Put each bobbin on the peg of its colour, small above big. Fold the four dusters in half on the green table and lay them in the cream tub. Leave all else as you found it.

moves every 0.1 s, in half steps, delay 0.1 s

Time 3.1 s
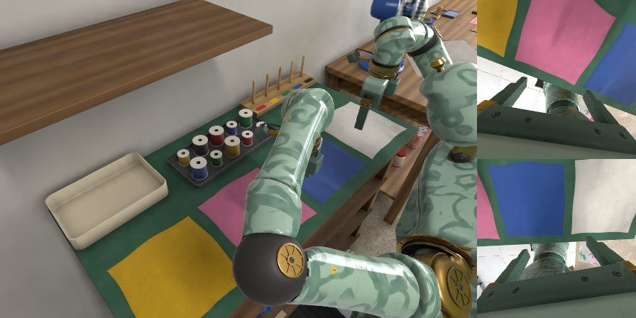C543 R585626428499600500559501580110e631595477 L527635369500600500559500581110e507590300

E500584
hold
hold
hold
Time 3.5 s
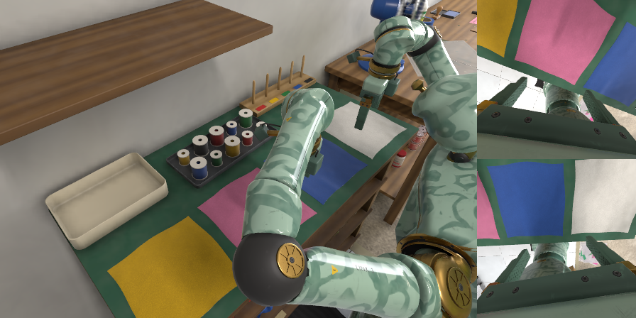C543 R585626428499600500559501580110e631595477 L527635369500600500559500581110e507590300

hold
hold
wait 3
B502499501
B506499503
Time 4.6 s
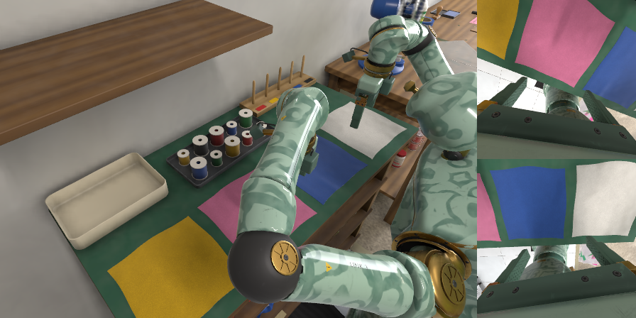C543 R582626430499600500559501581110e628595479 L524635370500600500558500581110e505590301

B518496509
B520496510
B520496510
B520496509
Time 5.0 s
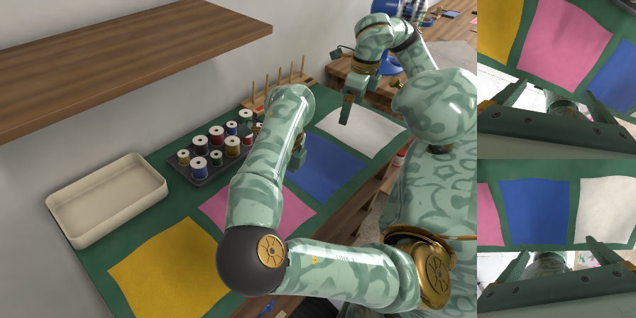C543 R574626434499600500556501583110e619595485 L518635373500600500556500583110e501590303

B519496509
B518496508
B516497508
B514497507
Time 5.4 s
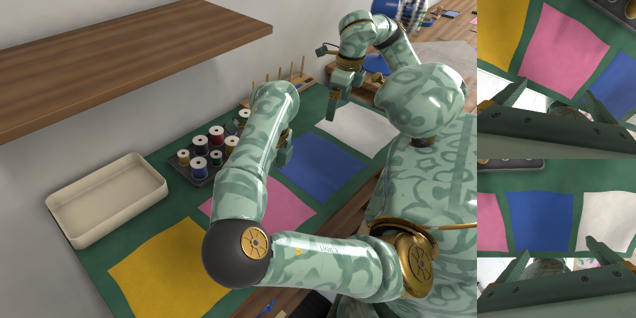C543 R566626438499600500554501584110e609595490 L512635376501600500554500584110e496590306

B511498505
B508498503
B504499502
hold
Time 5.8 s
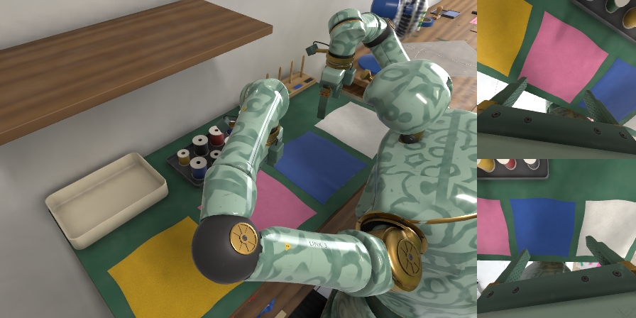C543 R561626440499600500553501585110e604595493 L508635377501600500552500585110e493590307

hold
hold
hold
hold
E491484
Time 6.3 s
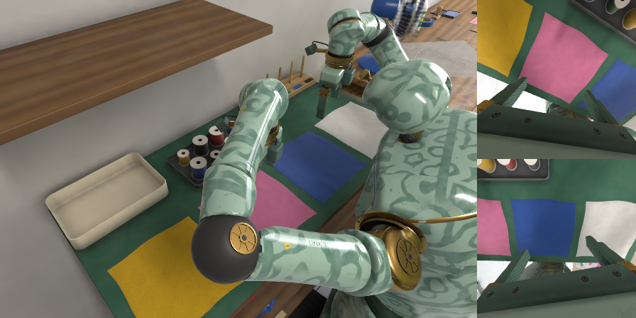C543 R561626440499600500553501585110e603595493 L508635377500600500552500585110e493590307

E476458
E461432
E455422
E464437
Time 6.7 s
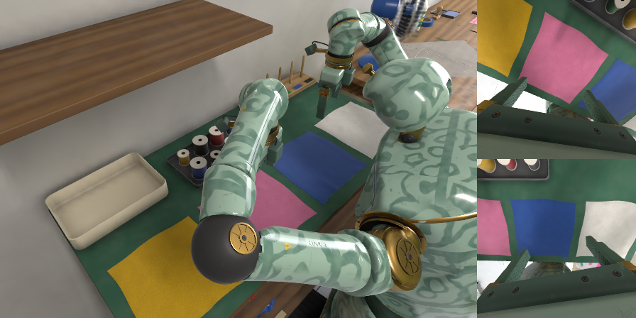C543 R561626440499600500553501585110e603595493 L508635377500600500552500585110e493590307

hold
hold
hold
hold
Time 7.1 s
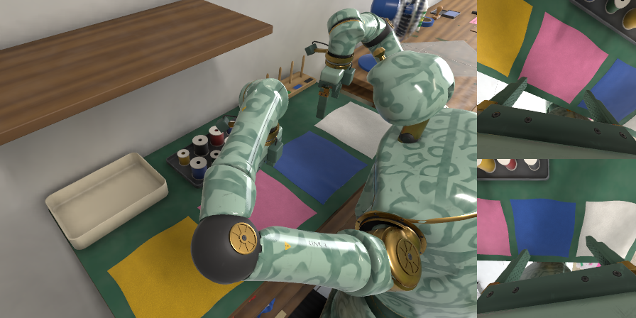C543 R561626440499600500553501585110e603595493 L508635377500600500552500585110e493590307

hold
hold
R500500500500500500460
R493500498501500501460
R482504495504502504460
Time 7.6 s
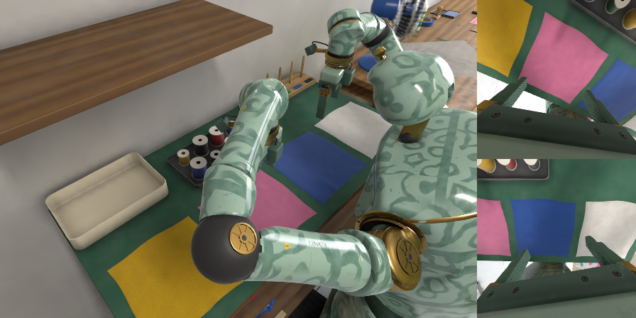C543 R561626440499600500553501585093e603595493 L508635377500600500552500585110e493590307

R462508492505502509487
R444512490508504512500
R427516489512506516500
R417518488514506517500
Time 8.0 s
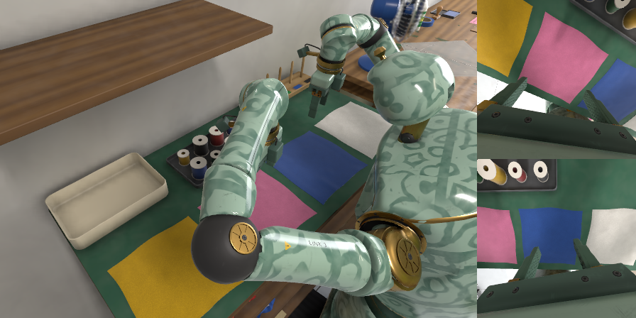C543 R551628439493600505555500584064e598595491 L508635377500600500552500585110e493590307

R413518486514506520500
R413518486514506520500
R413518486514506520500
R411518485515506519500
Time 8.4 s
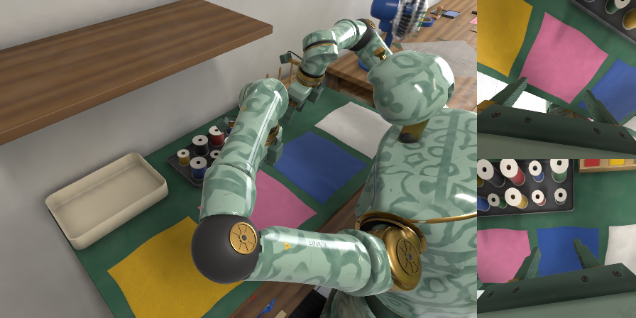C543 R533632436481597515559499581064e587593485 L508635377500600500552500585110e493590307

R411516485514506520500
R413516486515506522500
R413516486515506522500
R416516486514506520500e450512459
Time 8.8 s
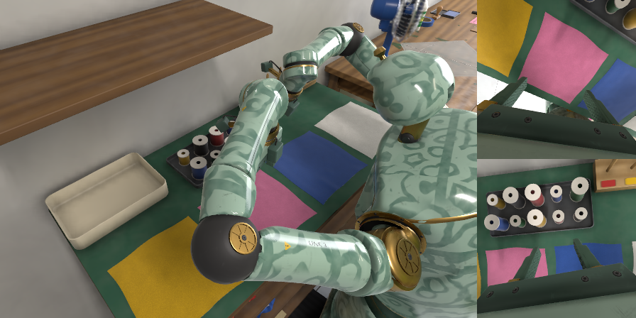C543 R515636434470592526562499578064e576593477 L508635377500600500552500585110e493590307

R421514486512504519500e457516461
R432512490511504514500e461514462
R451506492508504512500e475504471
R470504495505502509500e488502484
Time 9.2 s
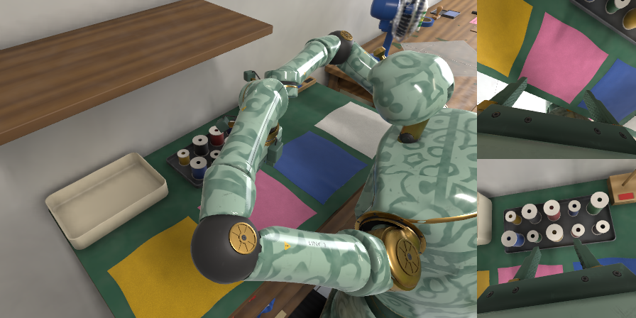C543 R499639431462586535566499576064e567595468 L508635377500600500552500585110e493590307

R487500498e496502496
Re496506498
hold
hold
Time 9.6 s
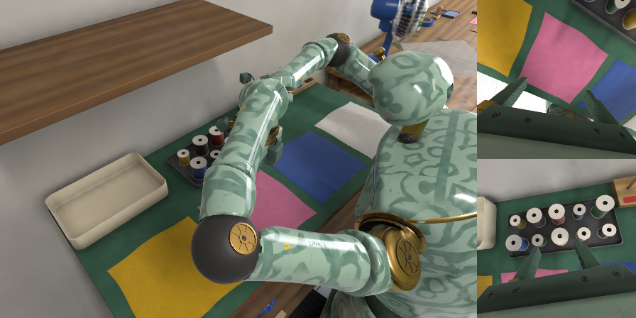C543 R496639431459584536566500575064e565596466 L508635377500600500552500585110e493590307

hold
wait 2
R504498499
hold
hold
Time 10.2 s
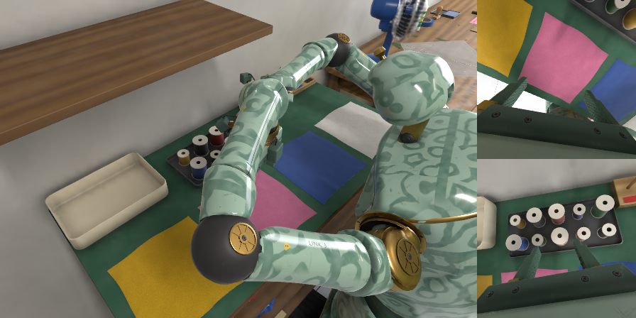C543 R497639431459584536566500575064e565596466 L508635377501600500552500585110e493590307

hold
R499504501
R497510506
R493520510
R491530514
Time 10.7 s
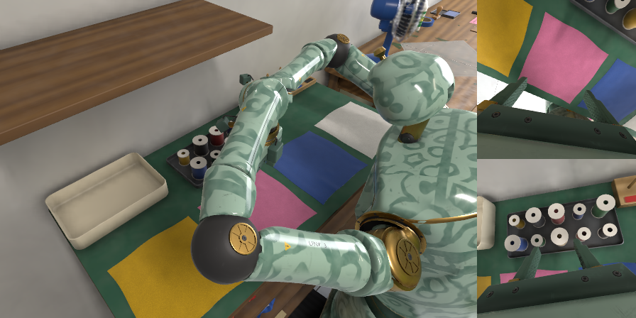C543 R496641432459584536566500575064e565597466 L508635377500600500552500585110e493590307

R488540517
R488546519
R485548519
R485548519500500503500
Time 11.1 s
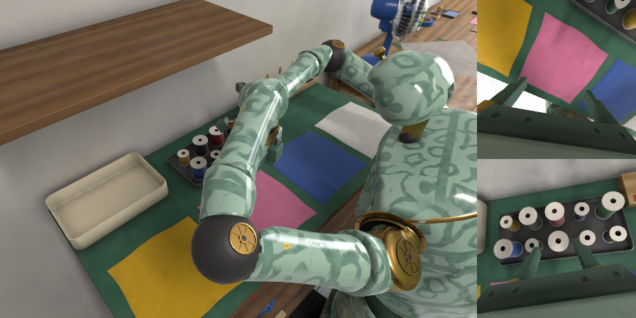C543 R494649435460584536566500575064e564602468 L508635377500600500552500585110e493590307

R487542515
R490536512
R493526510
R496516504
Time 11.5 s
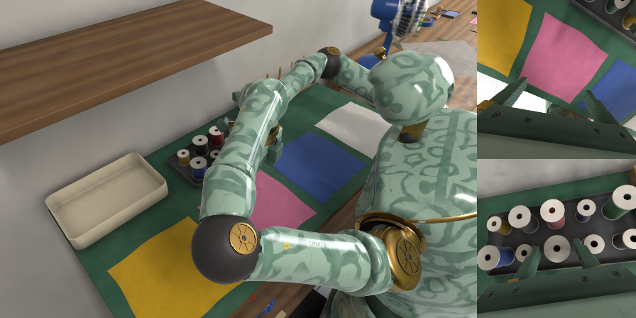C543 R491658439459584536566500575064e563608470 L508635377500600500552500585110e493590307

R499506501
hold
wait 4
R500496500
hold
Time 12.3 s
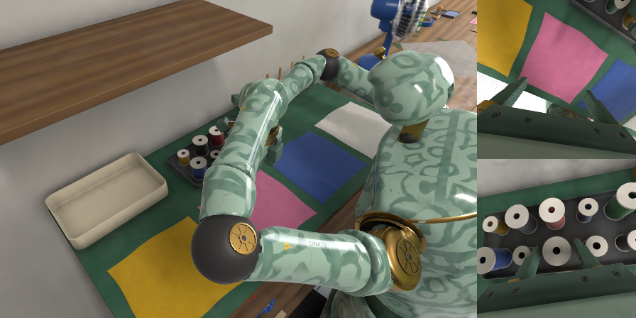C543 R490660439459584536566500575064e563609470 L508635377501600500552500585110e493590307

hold
hold
R501498499500500500496
hold
R501498499500500500496
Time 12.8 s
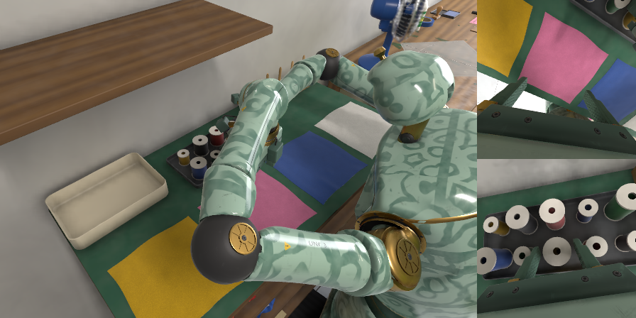C543 R490659439459584536566500575060e563609470 L508635377501600500552500585110e493590307

hold
R501500499500500500496
hold
R500498500500500500496
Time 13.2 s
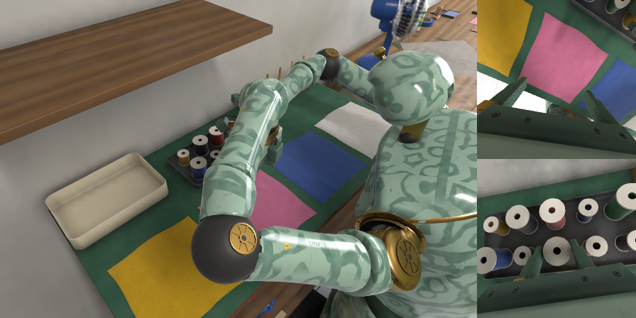C543 R490659439459584536566500575052e563609470 L508635377501600500552500585110e493590307

R501498501
R503498500500500500496
hold
hold
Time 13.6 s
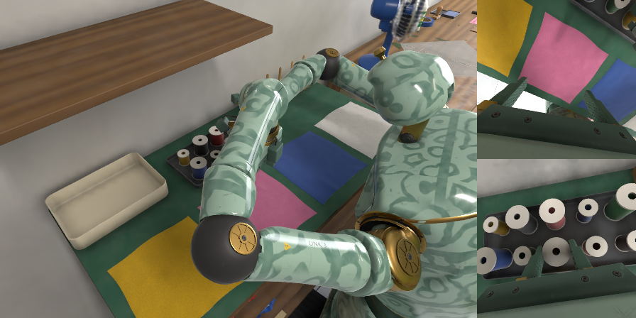C543 R490659439459584536566500575047e563609470 L508635377500600500552500585110e493590307

hold
R500498500500500500496
hold
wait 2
R501490499
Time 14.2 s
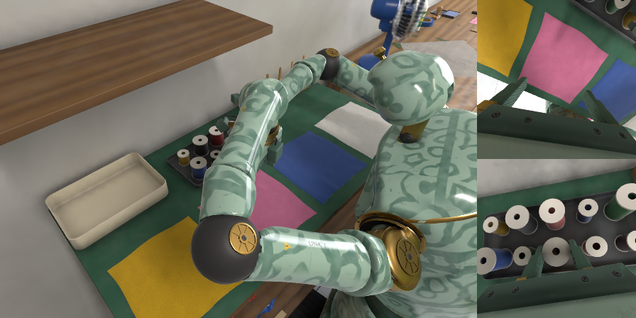C543 R490659439459584536566500575047e563609470 L508635377501600500552500585110e493590307

R501478499
R501458499
R501440499
R503424503e511460495
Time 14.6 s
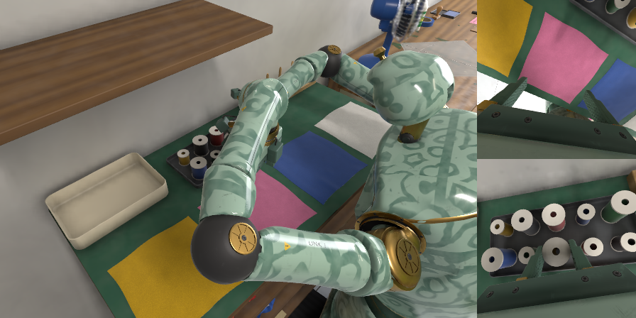C543 R490654439459584536566500575047e563607470 L508635377501600500552500585110e493590307

R505420511e516462499
R515432536500502500500e529466516
R525448559500504500500e539476532
R532466574500506500500
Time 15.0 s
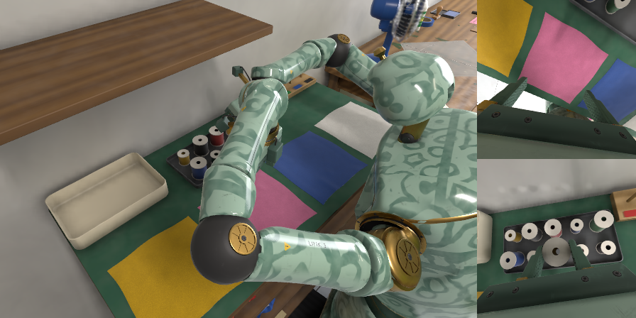C543 R492639444459584536566501575047e567599470 L508635377501600500552500585110e493590307

R533474579
R535474580501504499500
R536474579501506499500
R534476580
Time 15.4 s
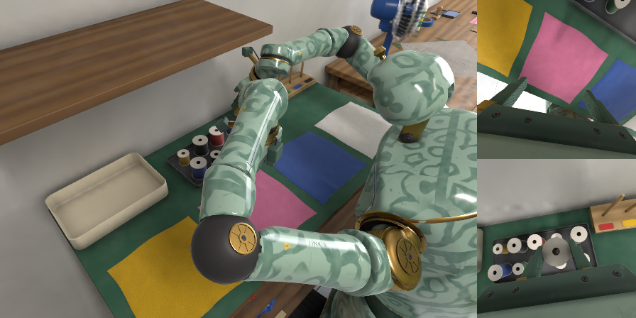C543 R499633460460584537569500573047e578596480 L508635377501600500552500585110e493590307

R534478580500506500500
R534478580500506500500
R534478580500506500500e547506530
R535482580501506499500
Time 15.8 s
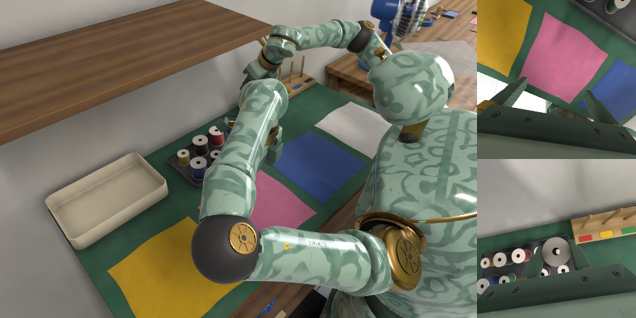C543 R506629477462584539571501570047e589595487 L508635377501600500552500585110e493590307

R536488582
R537490580501504501500
R537496580500506500500
R534500583500506500500
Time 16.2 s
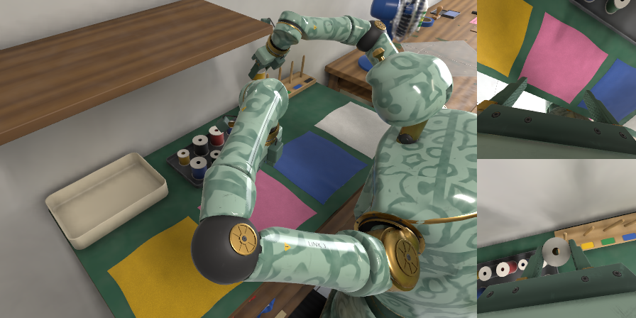C543 R513627494463584540574500568047e599597493 L508635377500600500552500585110e493591307

R533502582501506499500
R533502573
R528500562501504501500
R520500544
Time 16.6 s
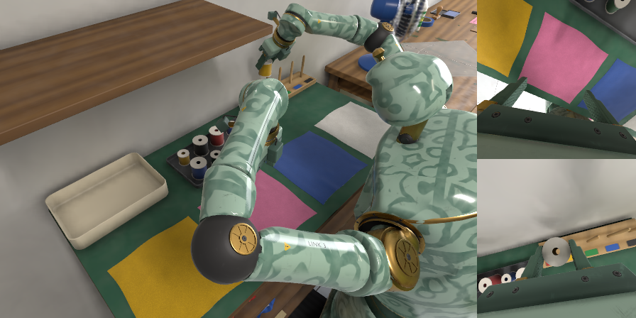C543 R520628510465584541576500565047e607600496 L508635377501600500552500585110e493591307

R512500527500502500500
R507498513
R503498503
hold
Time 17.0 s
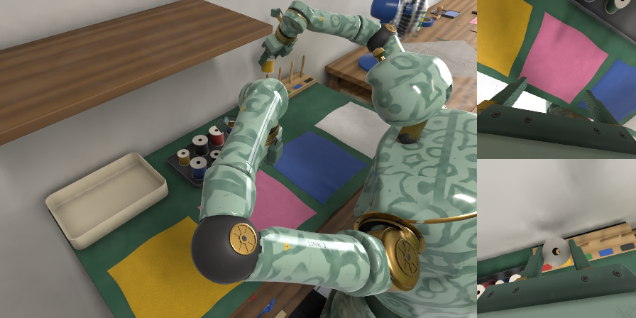C543 R522628516465584542577500564047e610601497 L508635377501600500552500585110e493591307

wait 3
R503502497
R504506499
R503508500
R503510500
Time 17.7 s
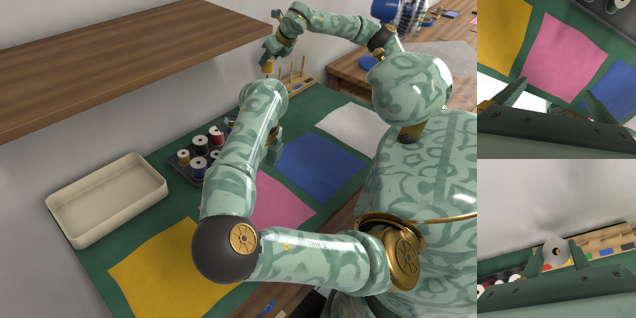C543 R522629515465584542577500564047e610602498 L508635377500600500552500585110e493591307

R503510500
R503510500
R501510499
R501510499
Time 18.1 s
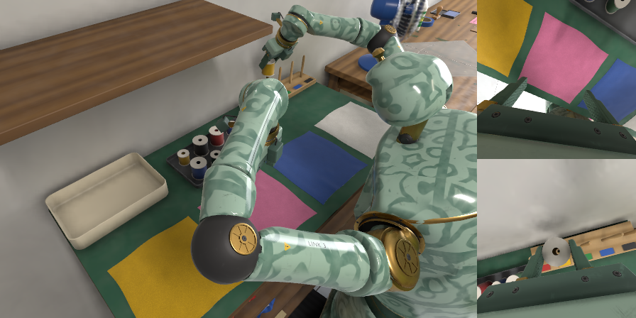C543 R523631516465584542577500564047e611603498 L508635377500600500552500585110e493591307

R501510499
R501510499
R501510499
R501510499
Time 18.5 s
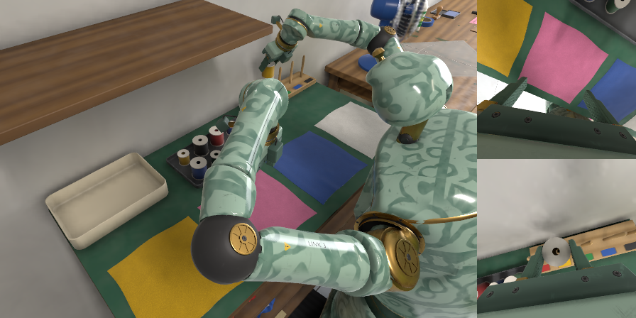C543 R523634515465584542577500564047e611604499 L508635377500600500552500585110e493591307

R501510499
R501510499
R501510499
R501510499
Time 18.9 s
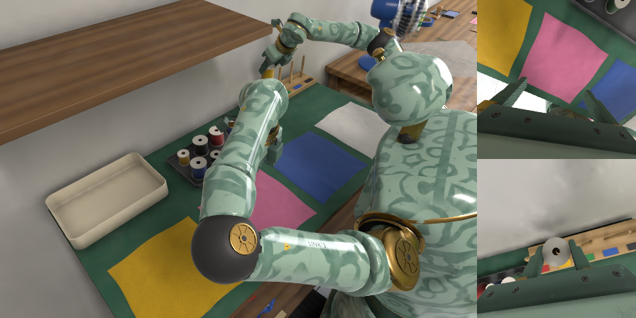C543 R523636515465584542577500564047e612605499 L508635377500600500552500585110e493591307

R501510499
R501510499
R501510499
R501510499
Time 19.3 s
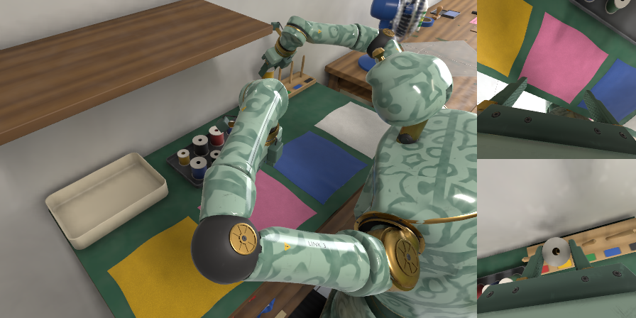C543 R523639515465584542577500564047e612606499 L508635377501600500552500585110e493591307

R501510499
R501510499
R501510499
R501510499
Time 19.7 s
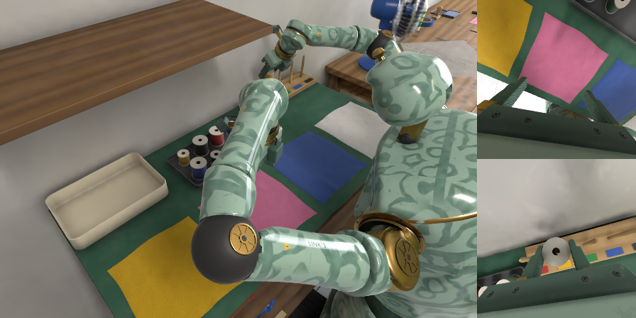C543 R523641515465584542577500564047e612608500 L508635377500600500552500585110e493591307

R501510499
R501510499
R501510499
R501510499
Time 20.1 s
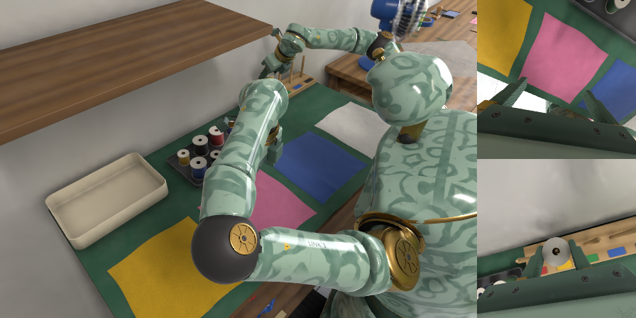C543 R523644516465584542577500564047e612609500 L508635377501600500552500585110e493591307

R501510499
R501512499
R501512499
R501510499
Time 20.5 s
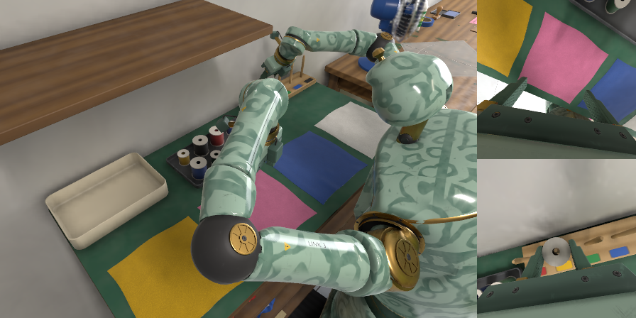C543 R523646516465584542577500564047e612610500 L508635377500600500552500585110e493591307

R501508499
R501508499
R501510499
R501510499
